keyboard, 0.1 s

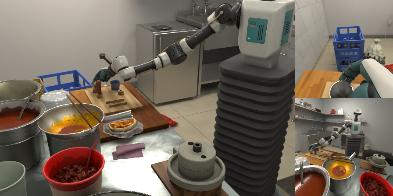R -304 629 1602, -63 77 -14, -22 0 98, 44, tips 15 16 124, 24 75 125, 6 76 125, -10 40 63, -21 39 57. Base. Camera 719, -1 41 91, 100 1 0

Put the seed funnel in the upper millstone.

> x15 index -1 -2 0
